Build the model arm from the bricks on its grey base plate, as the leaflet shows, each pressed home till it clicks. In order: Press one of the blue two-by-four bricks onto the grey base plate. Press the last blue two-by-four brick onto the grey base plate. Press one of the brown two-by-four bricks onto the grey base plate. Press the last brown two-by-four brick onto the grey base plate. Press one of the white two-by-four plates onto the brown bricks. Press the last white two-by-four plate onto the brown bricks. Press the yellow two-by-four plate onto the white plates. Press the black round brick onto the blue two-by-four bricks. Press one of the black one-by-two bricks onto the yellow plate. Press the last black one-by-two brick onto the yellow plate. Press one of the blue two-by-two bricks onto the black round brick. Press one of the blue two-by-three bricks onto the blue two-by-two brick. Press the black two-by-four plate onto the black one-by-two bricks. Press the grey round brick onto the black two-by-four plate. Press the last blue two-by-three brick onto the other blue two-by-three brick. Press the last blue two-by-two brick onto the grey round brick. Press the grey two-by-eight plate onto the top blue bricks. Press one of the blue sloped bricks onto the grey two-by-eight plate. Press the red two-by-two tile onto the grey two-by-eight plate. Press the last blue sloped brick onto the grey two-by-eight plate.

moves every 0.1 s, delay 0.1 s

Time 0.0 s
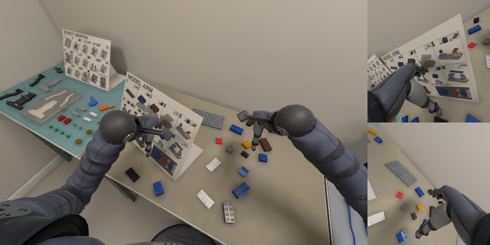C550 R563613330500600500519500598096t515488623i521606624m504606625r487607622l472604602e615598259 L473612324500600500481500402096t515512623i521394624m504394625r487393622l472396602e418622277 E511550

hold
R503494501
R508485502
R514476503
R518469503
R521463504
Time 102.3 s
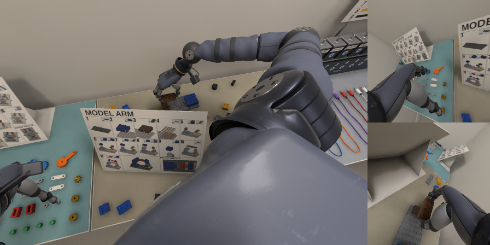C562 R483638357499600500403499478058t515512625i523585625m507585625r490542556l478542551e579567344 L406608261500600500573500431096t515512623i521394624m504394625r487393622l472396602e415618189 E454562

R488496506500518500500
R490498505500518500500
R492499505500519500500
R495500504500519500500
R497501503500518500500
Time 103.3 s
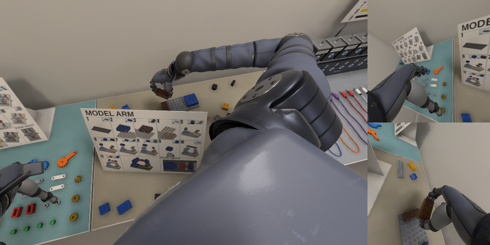C562 R477638362500600500411500546058t515512625i523585625m507585625r490542556l478542551e577571344 L406608261500600500573500431096t515512623i521394624m504394625r487393622l472396602e415618189 E454562

R506505500500519500500
R507505500501519500500
R507506500500518500500
R507508500500518500500
R507509499500518500500
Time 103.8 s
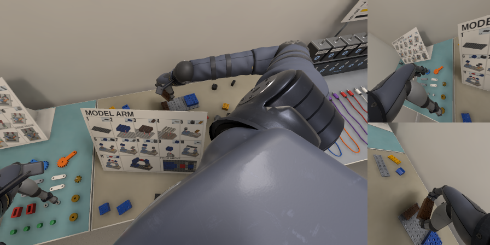C562 R480641362499600500432499574058t515512625i523585625m507585625r490542556l478542551e577575342 L406608261500600500573500431096t515512623i521394624m504394625r487393622l472396602e415618189 E454562

R508512499500518500500
R508515500500518499500
R507521500500517499500
R505526500500514500500
R503526499500508500500
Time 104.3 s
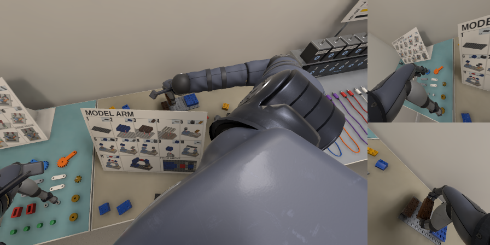C562 R484650362499600500460500592058t515512625i523585625m507585625r490542556l478542551e575584339 L406608261500600500573500431096t515512623i521394624m504394625r487393622l472396602e415618189 E454562

R502522499
R501513500e497504499
Re498500501
hold
hold
R499502500500502500500
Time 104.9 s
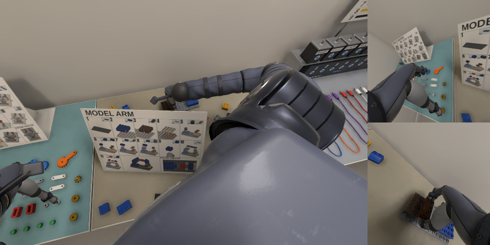C562 R485658362499600500464500593058t515512625i523585625m507585625r490542556l478542551e573589337 L406608261500600500573500431096t515512623i521394624m504394625r487393622l472396602e415618189 E454562

R498505500500503500500
R499507500
R499509500
R498509501
R497507501
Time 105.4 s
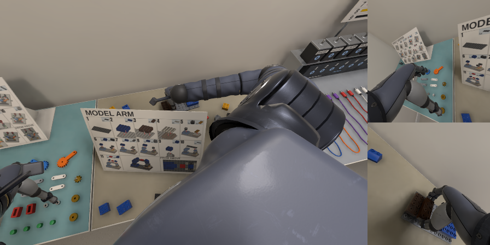C562 R484660362500600500467500594058t515512625i523585625m507585625r490542556l478542551e572591336 L406608261500600500573500431096t515512623i521394624m504394625r487393622l472396602e415618189 E454562

R497504501
hold
R499502500
R500502501
R501502501
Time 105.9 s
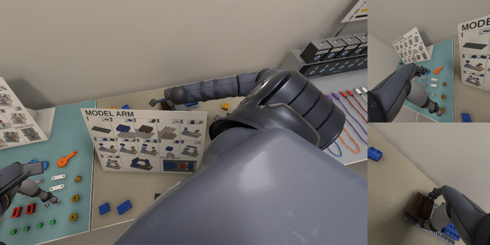C562 R483663362500600500467500594058t515512625i523585625m507585625r490542556l478542551e570593336 L406608261500600500573500431096t515512623i521394624m504394625r487393622l472396602e415618189 E454562

R501502500
hold
hold
R501504500t502536491i499481498m499481496r499501500
R501507500t503542487i499478497m499478495
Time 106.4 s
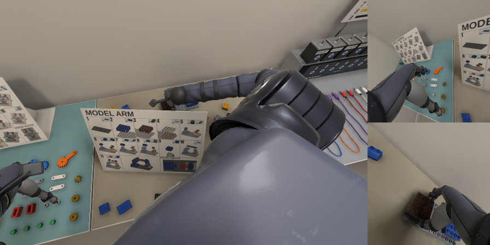C562 R483663363499600500467499594058t515512625i524585625m507585625r490542556l478542551e570593336 L406608261500600500573500431096t515512623i521394624m504394625r487393622l472396602e415618189 E454562

R502511499t503544487i498477497m499477495
R502515499
R503517499
R503517499
hold
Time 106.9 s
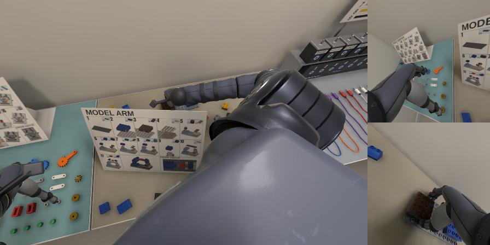C562 R483665364498600501467498594057t515512624i523584625m506584625r490543556l478542551e570594336 L406608261500600500573500431096t515512623i521394624m504394625r487393622l472396602e415618190 E454562

R503518499
hold
R503517499500500499500
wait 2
R503512500
R502506500
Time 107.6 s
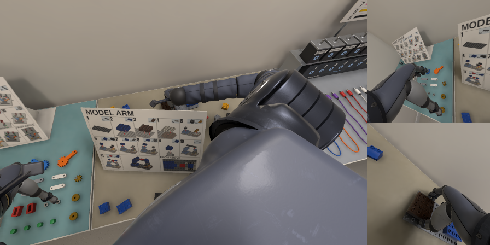C562 R483665364499600501467499594057t515513624i523585625m506585625r490543556l478542551e570594337 L406608261500600500573500431096t515512623i521394624m504394625r487393622l472396602e415618190 E454562

R501501500
R500498501
R500499501
R500501500
R499500499
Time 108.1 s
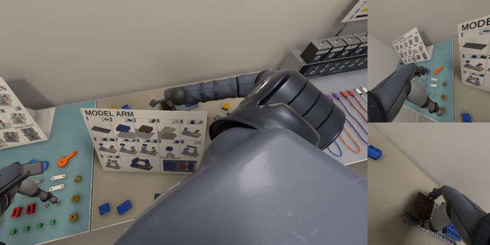C562 R483664363499600501467499594057t515512624i523584625m506584625r490543556l478542551e570594335 L406608261500600500573500431096t515512623i521394624m504394625r487393622l472396602e415618189 E454562

R499498499
R499499499
R500501500
R501500499
R501498499
